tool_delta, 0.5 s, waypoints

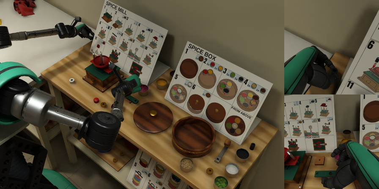R -77 1104 1125, -39 73 56, 82 0 57, 39, tips 15 10 124, 15 84 125, 6 43 74, -10 40 66, -22 39 59. L -273 1179 1570, 70 71 6, 8 1 -100, 5, tips 15 -32 124, 16 -59 126, 6 -44 67, -10 -40 59, -21 -40 54. Base. Camera 1231, 0 72 69, 100 0 0

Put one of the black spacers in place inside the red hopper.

R500500500500500500499t500500500m500500500r500500500l500500500 L502502473499500501495t501490497i501509497m500499496r499498497l500499498
